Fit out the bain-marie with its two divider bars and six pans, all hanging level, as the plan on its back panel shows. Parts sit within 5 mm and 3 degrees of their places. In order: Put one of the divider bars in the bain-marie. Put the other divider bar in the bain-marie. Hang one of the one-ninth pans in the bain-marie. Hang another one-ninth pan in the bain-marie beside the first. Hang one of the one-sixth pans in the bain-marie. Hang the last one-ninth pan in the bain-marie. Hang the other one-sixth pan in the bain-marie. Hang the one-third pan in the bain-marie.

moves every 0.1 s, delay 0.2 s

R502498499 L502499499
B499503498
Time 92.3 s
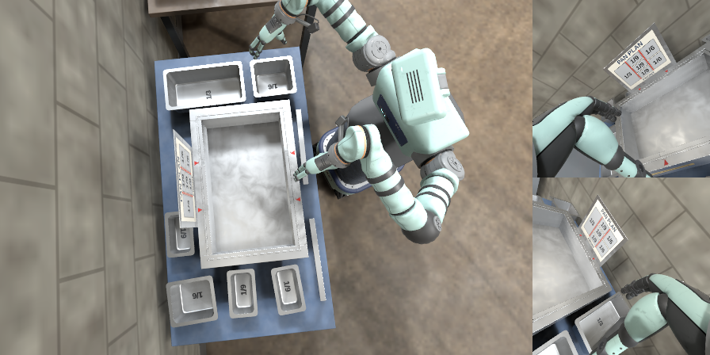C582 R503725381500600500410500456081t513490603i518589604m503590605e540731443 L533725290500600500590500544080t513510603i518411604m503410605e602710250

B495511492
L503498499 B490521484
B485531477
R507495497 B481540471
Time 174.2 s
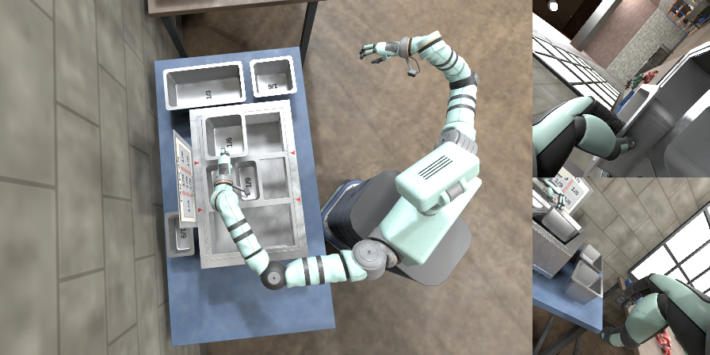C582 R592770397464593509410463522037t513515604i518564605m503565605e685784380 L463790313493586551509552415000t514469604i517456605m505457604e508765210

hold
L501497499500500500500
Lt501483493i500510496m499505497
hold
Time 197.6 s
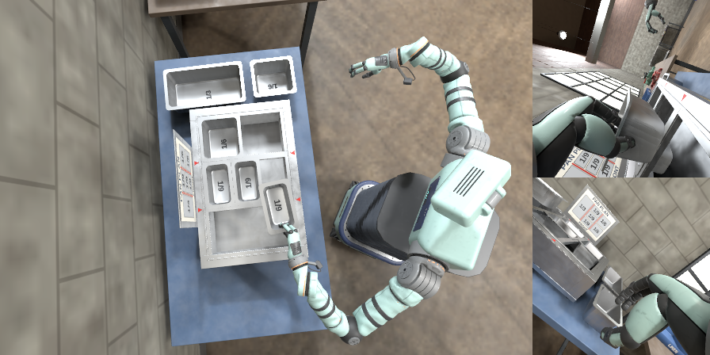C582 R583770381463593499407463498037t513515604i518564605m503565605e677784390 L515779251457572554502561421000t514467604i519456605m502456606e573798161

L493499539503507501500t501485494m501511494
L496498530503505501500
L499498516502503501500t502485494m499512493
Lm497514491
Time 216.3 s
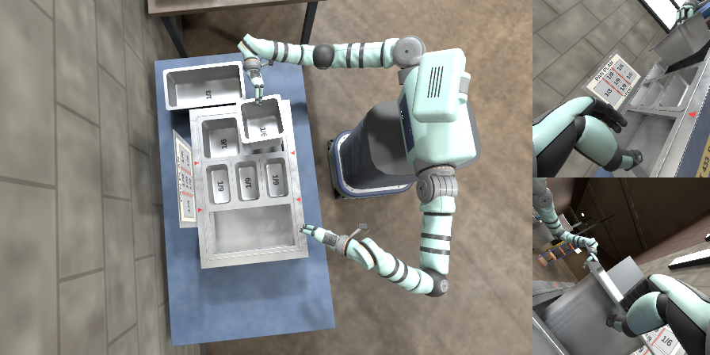C582 R494781360502561421515422440000t514531604i514544604m503544605e557790411 L538770245464593512588538470037t513486604i518436605m503436605e635768205

R503506491517501498500
R503507493515501499500
R503508495511501499500i502486494
R506511497508501500500
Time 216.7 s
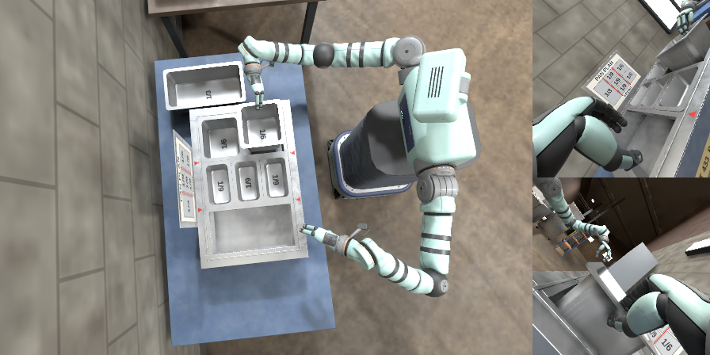C582 R495786357503576435513436425000t513532604i514544604m503544605e556789411 L538771245464593512588538470037t513486604i518436605m503436605e635768205

R508514499506501500500
R506509501503500500500t499516494i498489495
hold
hold
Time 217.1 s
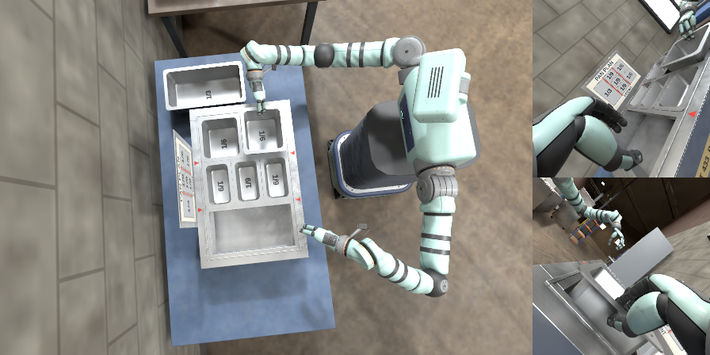C582 R496792356503585447511447416000t513532604i520543605m503544605e557791411 L538771245464593512588538470037t513486604i518436605m503436605e635768205

hold
R501497502500500501500t500508497i499494497m500499499
R501496502t501500500i501500500m500499500
R501495503t500499500i501500500m500501500
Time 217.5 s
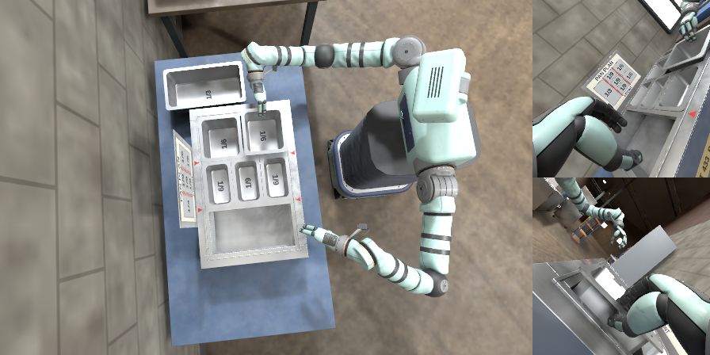C582 R497793356503585448511448415000t513532604i518544605m503544605e557791411 L538771245464593512588538470037t513486604i518436605m503436605e635768205

R501495504t500498500i500501500m500501500
R501496503t500498499i500501499m500502499
R501496503t500498499i500502499m500502499
R502496503t500492500i500509499m500509499
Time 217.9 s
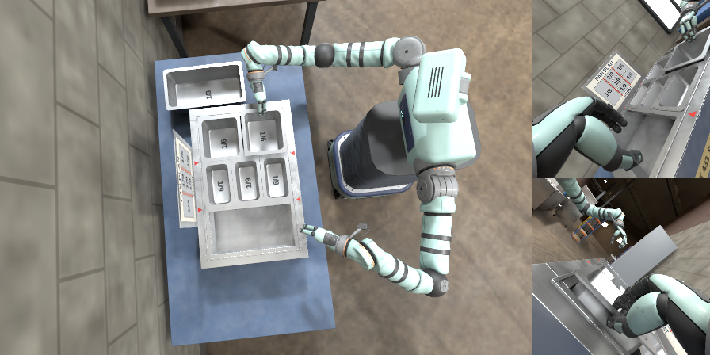C582 R496792356502586448511449415005t513529604i519547606m503547606e557791412 L538771245464593512588538470037t513486604i518436605m503436605e635768205

R502496503t500488500i499513499m501511499
R501497503t500490500i499510500m501510500
R501497502t500497501i499504501m500504501
R501497502t500501501m500501501
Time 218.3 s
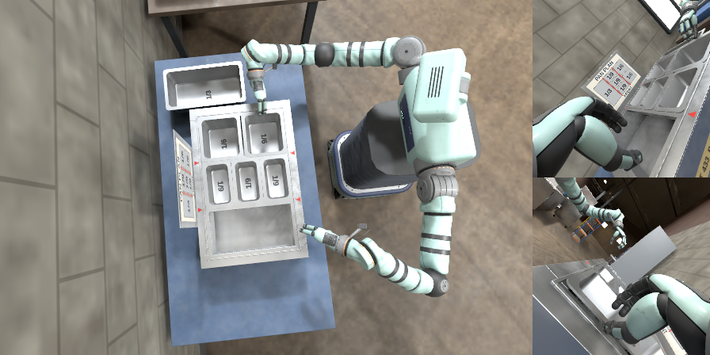C582 R497791357502586448511448415022t513521604i519555605m503555604e557790412 L538770245464593512588538470037t513486604i518436605m503436605e635768205

R501495502t500503500
R501485502
R502475502
R502470502
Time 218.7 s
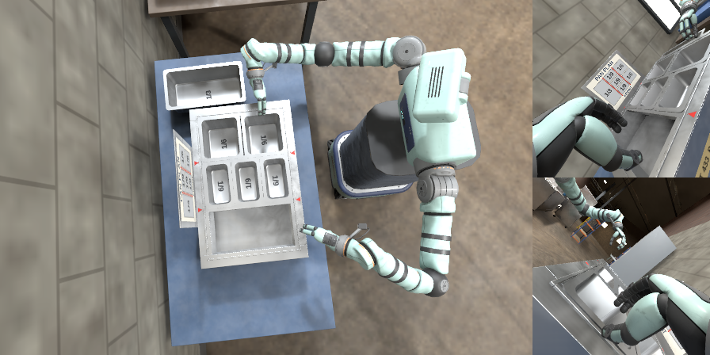C582 R496790357502586448511448415029t513518605i518560606m503560605e557789412 L538771245464593512588538470037t513486604i518436605m503436605e635768205

R501471501
R501482501
hold
hold
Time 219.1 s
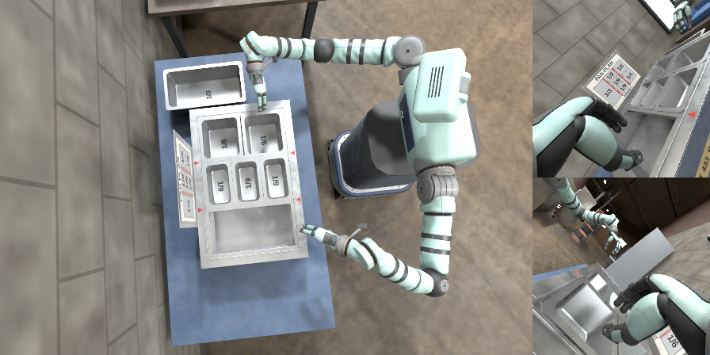C582 R496779358502586448511448415028t513519604i518559606m503560605e555783413 L538770245464593512588538470037t513486604i518436605m503436605e635768205

R501498501
hold
R502498501 B501495506
B502487516
B504478528
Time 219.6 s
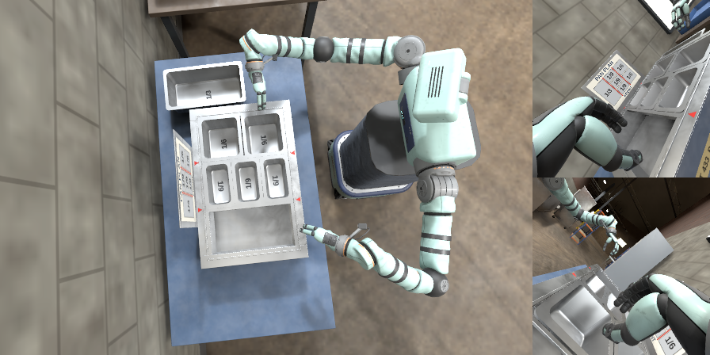C582 R496778358502586448511448415028t513519604i518559606m503560605e554782413 L538770245464593512588538470037t513486604i518436605m503436605e635768205

B507469538
B509461548
B510454557
B511449564
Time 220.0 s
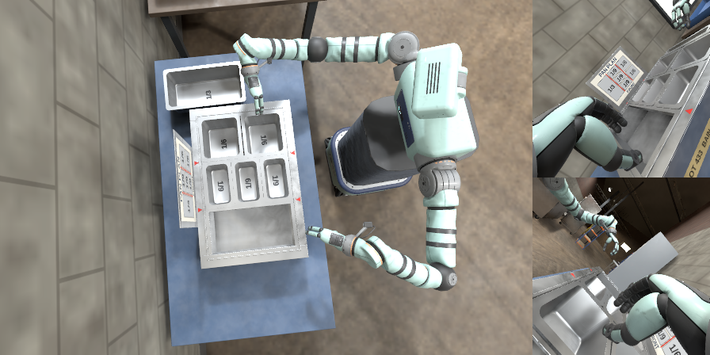C582 R493778353506586449518449416028t513519604i518559606m503560605e546782414 L543771244463593509590538477037t513486604i518436605m503436605e643768212

B513444570
B514441574
B515439576
B515439576
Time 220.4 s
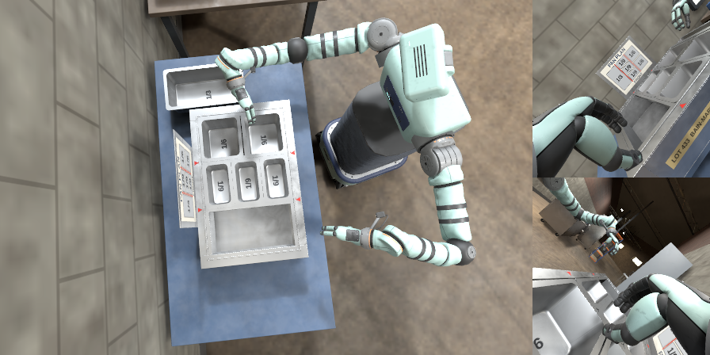C582 R486778343516586451534448421028t513519604i518559606m503560605e526782412 L556770245462593502592538494037t513486604i518436605m503436605e660768233

B515440576
B514442573
B513446568
B511451561
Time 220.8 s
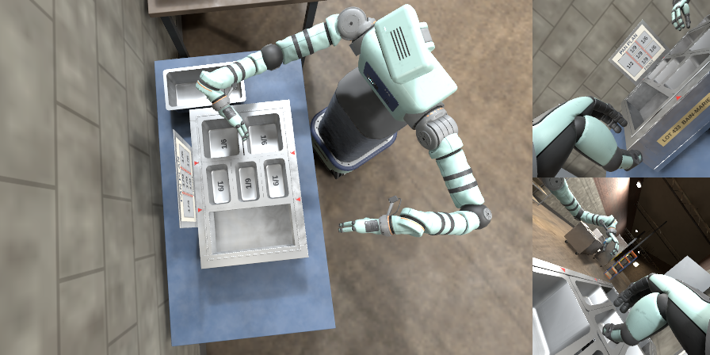C582 R479778328527585456551448431028t513519604i518559606m503560605e503782404 L570770250463593493591538516037t513486604i518436605m503436605e675768262

B509457554
B508463546
B506471535
B504481524
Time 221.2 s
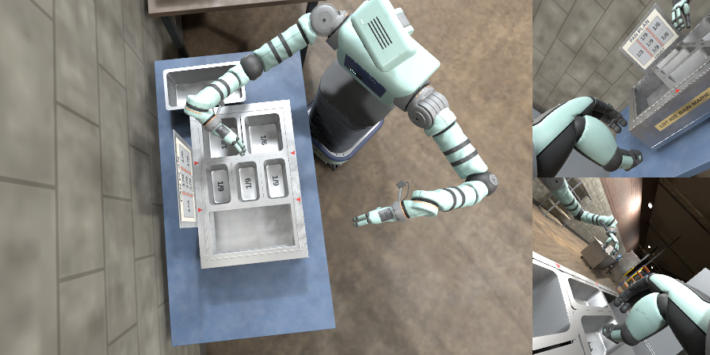C582 R477778315535585462563448442028t513519604i518559606m503560605e486782395 L581770256465593486587538533037t513486604i518436605m503436605e682768287

B502490513
hold
hold
hold
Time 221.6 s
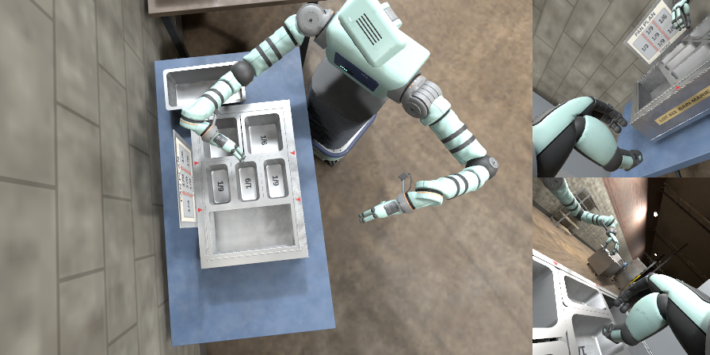C582 R476778310538585465568448448028t513519604i518559606m503560605e479782390 L585770259466593483584538540037t513486604i518436605m503436605e683768298

hold
hold
R495499512500502500500t500497500i500503500m500503500 L490500515500501499500
R490500522500504500500t500495500i500505500m500505500 L480501528500502499500
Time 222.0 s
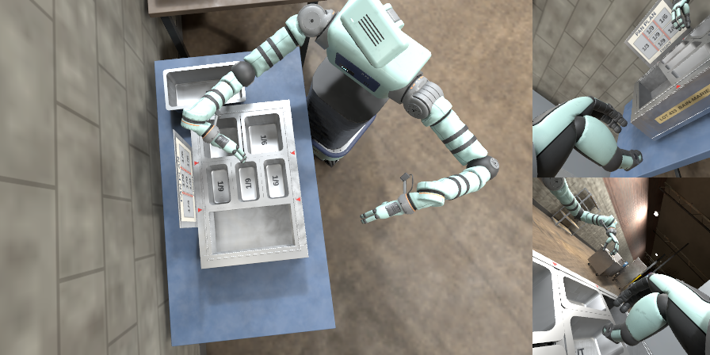C582 R477778309538586465568448448028t513519604i518559606m503560605e479782390 L586771259466593483583538540037t513486604i518436605m503436605e683768298

R486501530501506500500t500495500 L473501538500503499500
R483501535501507500500 L469502542501503499500e485482488
R482501536501506500500 L468503543501503499500e476490483
R482501536501506500500 L468503542500503499500e468502478
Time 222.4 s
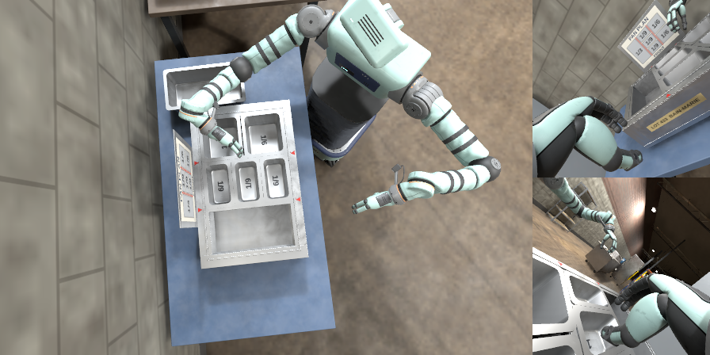C582 R473778317535586463565449443036t513516604i518564606m503564605e476786397 L578772268467593484585536538037t513486604i518436605m503436605e681762297

R483502536501507499500 L468503542500504499500e459510475
R483502535501507499500 L468503543501504498500e452515474
R482500535501507500500 L468502542501503498500
R482501536501507500500 L468502543501503499500
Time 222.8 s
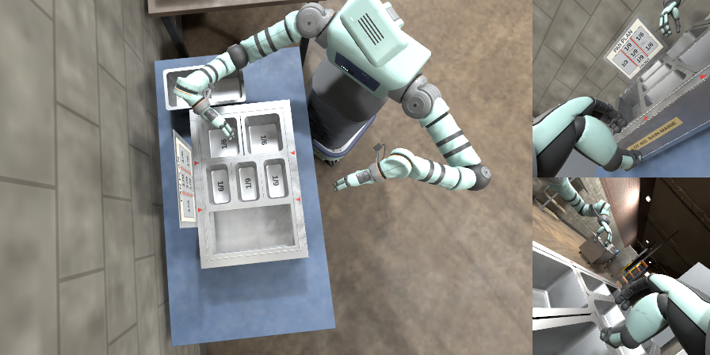C582 R465780333531586461558450436038t512514604i518564606m503565605e473791412 L564774287469594486587534535037t513486604i518436605m503436605e669761288

R483501537501507500500 L468502543501504499500
R483501536501506500500 L469502542501504499500
R483501535501506500500e500502525 L469503542501503499500
R483501535501507500500e501502524 L469503542500503499500
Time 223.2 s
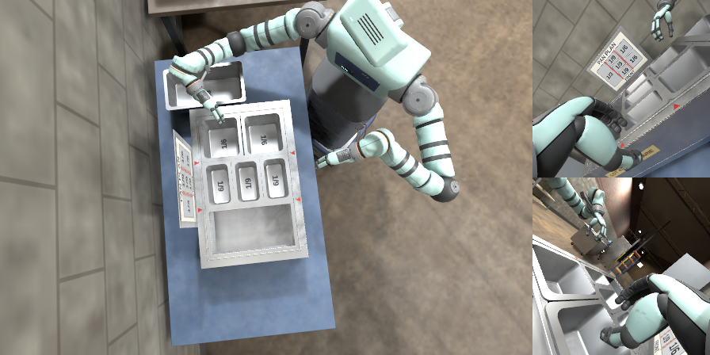C582 R457780348527587458551450429038t512514604i518564606m503565605e472793427 L550776305471595489590531531037t513486604i518436605m503436605e644764280

R483501535502507500500e502500525 L469503541500503499500
R484500535502507500500 L469503541501503499500
R484501535501507500500 L469503542501503499500
R484501535501507501500 L470503542501504499500
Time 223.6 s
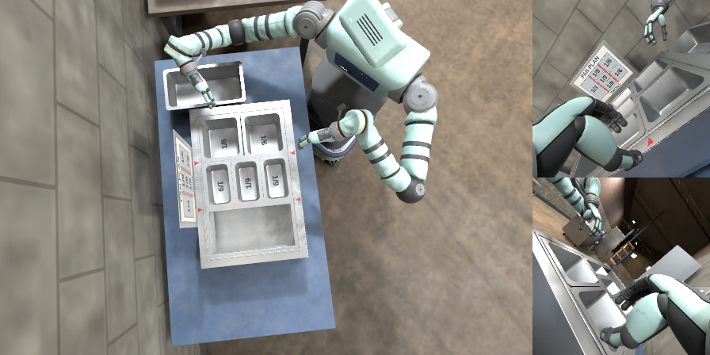C582 R448782364522588457543452424038t512514604i518564606m503565605e472793439 L535778324472596490592529527037t513486604i518436605m503436605e617763280

R484501535501507500500 L470503541501504499500e452502524
R484500535501507500500 L470503540501503499500e455503527
R484501535502507500500 L469503541501503499500e458502529
R484501534502507500500 L470503541501503499500e462502531
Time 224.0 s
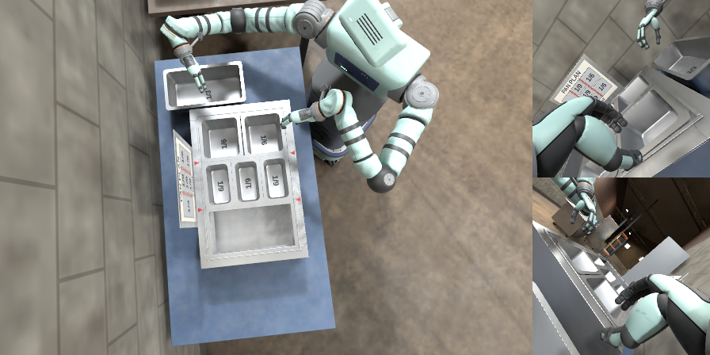C582 R440783380518588456534452419038t512514604i518564606m503565605e474792451 L521780342475596492594527522037t513486604i518436605m503436605e593761289

R484501534501507501500 L470502541502503499500
R484501535501507501500 L469502541502503499500
R484502535502508500500 L469503540501504499500
R483504533502509500500 L469504539501504500500
